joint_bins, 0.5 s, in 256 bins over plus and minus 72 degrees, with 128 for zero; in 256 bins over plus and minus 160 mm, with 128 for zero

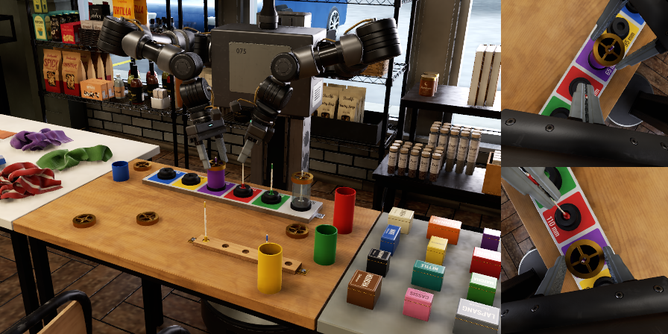R joints 106 15 -108 118 -53 -5 123, 460 -9 99, 14 35 -93, 93 -36 0, 58. L joints 112 28 -113 122 -46 3 109, 469 80 129, 11 -41 -91, -97 -26 0, 1. Torso joints 657. Base. Camera 1736 604 669, -86 -34 -38, -37 93 1

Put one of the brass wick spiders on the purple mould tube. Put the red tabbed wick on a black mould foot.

128 128 128 128 128 128 128 169 128 128 128 128 128 128 128 43 128 128 128 128
